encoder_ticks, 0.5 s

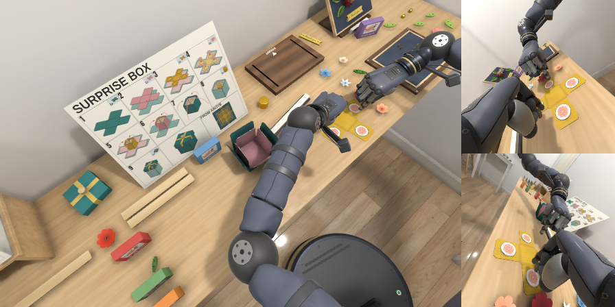R joints 63 48 -71 71 131 -67 -83, 568 -205 44, 1 34 -94, 5 94 34, 0, tips 21 44 80, 17 48 124, 6 44 75, -10 40 66, -22 38 60. L joints 61 20 -70 80 87 -42 -30, 575 -86 56, 9 -33 -94, -25 91 -34, 0, tips 21 -45 81, 17 -48 125, 6 -43 75, -10 -40 66, -23 -39 60. Torso joints 636. Base. Camera 361 328 653, 39 -14 -91, -45 -89 -6
2766,2599,1241,2854,3535,1289,1105,0,21,44,80,17,48,124,6,44,75,-10,40,66,-22,38,60,2746,2272,1256,2960,3039,1571,1703,0,21,-45,81,17,-48,125,6,-43,75,-10,-40,66,-23,-39,60,636,0,0,2048

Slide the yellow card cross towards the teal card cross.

2755,2579,1250,2808,3548,1246,1052,0,21,44,80,17,48,125,6,44,75,-10,40,66,-22,38,60,2720,2226,1266,2892,3086,1569,1593,0,21,-45,81,17,-48,125,6,-43,74,-10,-40,66,-22,-38,60,636,0,0,2048
